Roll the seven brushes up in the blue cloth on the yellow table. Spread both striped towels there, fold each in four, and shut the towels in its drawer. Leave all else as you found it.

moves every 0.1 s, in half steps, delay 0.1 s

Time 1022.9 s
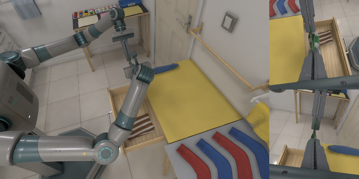C550 R485645414475553581596500529003e456651300 L481648429518578440404500471003e396636482

R535510508 L536510506
R537514509 L538512507
R538516507 L538516507
R536518506 L536518506
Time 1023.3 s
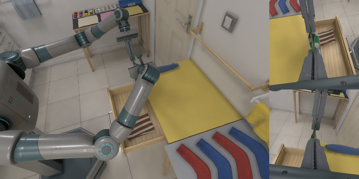C550 R490647415475553581596500529003e457649303 L486649430518578440404500472003e398635480

R534520506 L534520506
R527522506 L527520506
R522522504 L522522504
R512524501 L512522501
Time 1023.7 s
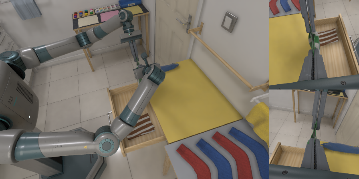C550 R496650416475553581596500529003e457648306 L491653431518578441404500471003e401634476

R504524499 L504524499
R494526498 L496526499
R487526496 L487526496
R477526493 L477524493
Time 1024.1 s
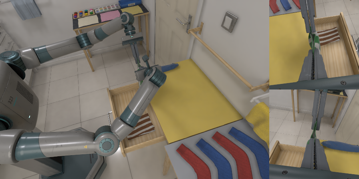C550 R497654417475553581596500529003e456649307 L493657431518579441404500471003e402636475

R468522488 L465522490
R458518486 L456518487
R451516483 L450516485502500501500e472526525
R444514484499500498500 L444514484505500497500e466524532
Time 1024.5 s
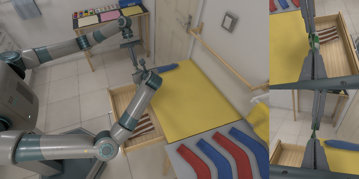C550 R491658415476553581596500529003e455656302 L487661430519579441404501471003e397642480

R441516482497500495500e490530462 L441514482510502495500
R439516480498500493500e490528457 L439516482513500491500
R437518481498498491500 L437518481515500492500
R437520479498498491500 L437520479515500492500
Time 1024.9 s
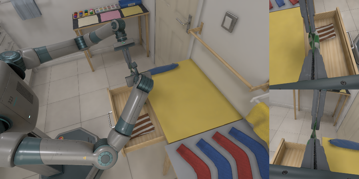C550 R484661413478555581596497528003e453660297 L479663427521581445404505471003e392645484

R437524481498498491500 L439526480515500492500
R439534480497500491500 L441536482515500490500
R441546482496500493500 L441546482515500490500
R442558483496500493500 L441558482515498490500
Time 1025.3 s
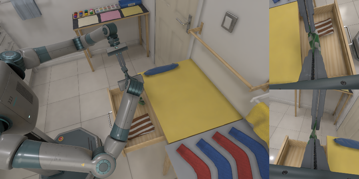C550 R474665410480557580596493529003e451665290 L470668425525584453405512471003e385648489

R442568483498500493500 L441566482515498490500
R441574480498500491500 L439574482515498490500
R437578479498500491500 L437578481515498490500
R433580478497500491500 L435580481517498491500
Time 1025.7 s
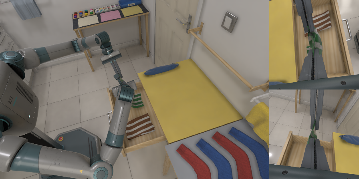C550 R466676407483559579595489528003e447672284 L461679422531587460406520472003e378654492

R433580480497500491500 L435580481515498490500
R435580479497500491500 L435578481515498490500
R439576482498500491500 L439576482515496490500
R444570484498500491500 L445570482515496490500
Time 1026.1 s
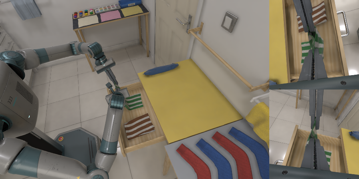C550 R456688404486561578595485528003e441680278 L451691419536588468408528472003e370661494

R453562484498500491500 L452562486517496491500
R464550489497500491500 L464550489517496491500
R474538490497500491500 L473538492515496492500
R485522494
